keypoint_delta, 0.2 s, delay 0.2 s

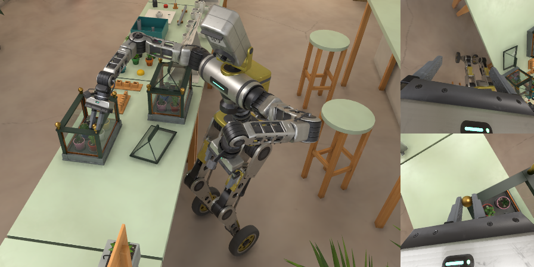R -416 1090 1279, -23 82 -53, -92 0 39, 23. L 94 933 883, -16 97 20, -59 -26 77, 110. Base. Camera 1315, 2 66 75, 100 -4 0

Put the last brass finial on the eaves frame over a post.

R500509500491499504509499496 B500500500
